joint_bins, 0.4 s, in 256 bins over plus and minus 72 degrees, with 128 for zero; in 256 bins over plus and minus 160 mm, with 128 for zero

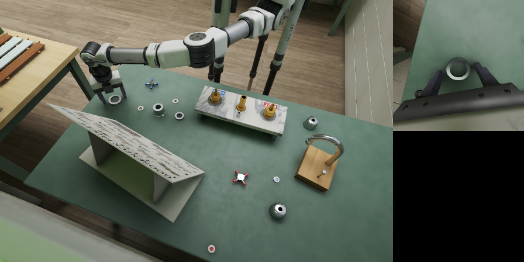R joints 47 92 100 58 82 83 58, 400 -643 16, -1 0 -100, -30 95 0, 76. Torso joints 591. Base. Camera 1040 -330 719, -54 3 -84, 6 100 0

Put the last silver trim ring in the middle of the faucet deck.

128 128 128 128 128 128 128 83 128 128 128 128
